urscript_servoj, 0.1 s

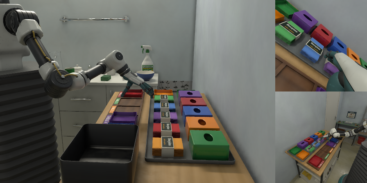R joints -2 43 109 11 -83 61, 413 -482 97, 0 0 -100, 66 -76 0, 96, tips 14 -28 114, 21 122 114, 4 123 115, -13 123 111, -28 116 93. Torso joints 399. Base. Camera -470 -1375 486, 68 68 -28, 71 -71 -1
servoj([-0.0434, 0.7421, 1.9014, 0.1916, -1.4411, 1.0639])
rq_move(0)
set_thumb([0.014, -0.028, 0.114])
set_index([0.021, 0.122, 0.114])
set_middle([0.004, 0.123, 0.115])
set_ring([-0.013, 0.123, 0.111])
set_little([-0.028, 0.116, 0.093])
set_torso([0.399])
set_base([0.000, 0.000, 0.0000])

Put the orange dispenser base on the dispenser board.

servoj([-0.0434, 0.7416, 1.9020, 0.1908, -1.4423, 1.0635])
set_thumb([0.015, -0.028, 0.113])
set_ring([-0.012, 0.123, 0.111])
set_little([-0.029, 0.118, 0.091])
set_base([0.042, 0.015, 0.0017])
